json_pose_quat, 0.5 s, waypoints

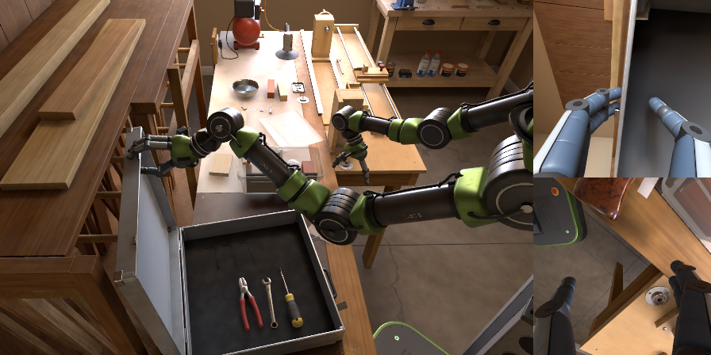R 600 -220 85, 0 0 -100, 100 0 0, 126, tips 0 -75 146, 12 74 147, -12 74 147. L 798 529 511, 62 78 -1, 0 -1 -100, 37, tips 0 46 146, 12 -8 147, -12 -8 147. Camera 98 817 1108, 49 -53 -69, -73 -69 1
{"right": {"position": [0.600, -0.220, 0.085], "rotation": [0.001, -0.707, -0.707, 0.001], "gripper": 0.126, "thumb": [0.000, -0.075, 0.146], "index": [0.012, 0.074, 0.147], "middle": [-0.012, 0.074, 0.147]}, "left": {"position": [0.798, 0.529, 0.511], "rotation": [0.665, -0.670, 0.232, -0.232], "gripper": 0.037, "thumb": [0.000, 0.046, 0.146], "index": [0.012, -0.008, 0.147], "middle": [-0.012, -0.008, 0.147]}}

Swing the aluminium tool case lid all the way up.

{"right": {"position": [0.600, -0.221, 0.085]}, "left": {"position": [0.797, 0.525, 0.514], "rotation": [0.666, -0.670, 0.234, -0.231], "gripper": 0.095, "thumb": [0.000, 0.068, 0.147], "index": [0.012, -0.055, 0.151], "middle": [-0.012, -0.056, 0.151]}}
